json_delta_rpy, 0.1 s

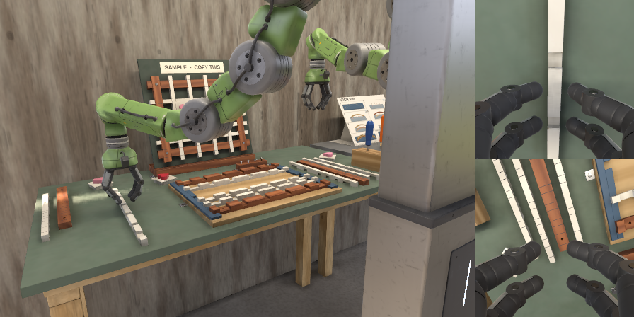R 555 -323 1105, 0 0 -100, 29 96 0, 23, tips 18 -20 146, 18 19 147, -18 19 147, -18 -19 147. L 513 460 896, 0 0 -100, 1 100 0, 22, tips 18 19 147, 18 -19 147, -18 -19 147, -18 19 147. Base. Camera -398 591 1210, 85 -48 -24, -50 -87 -3

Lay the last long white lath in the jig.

{"left": {"position": {"x": -0.3, "y": 0.0, "z": -2.5}}}
